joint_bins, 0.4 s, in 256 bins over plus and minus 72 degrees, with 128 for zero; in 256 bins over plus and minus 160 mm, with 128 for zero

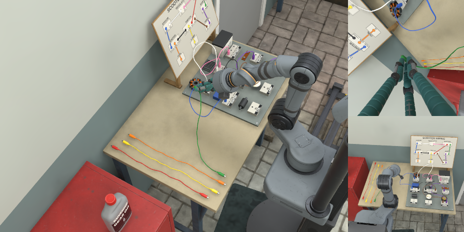R joints 32 -33 -13 146 -2 1 -89, 573 -72 239, 73 2 -68, -68 -3 -73, 10. Torso joints 770. Base. Camera 2 911 1653, 34 -46 -82, -85 -52 -6

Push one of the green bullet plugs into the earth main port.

172 92 118 114 147 158 121 17 128 128 128 128
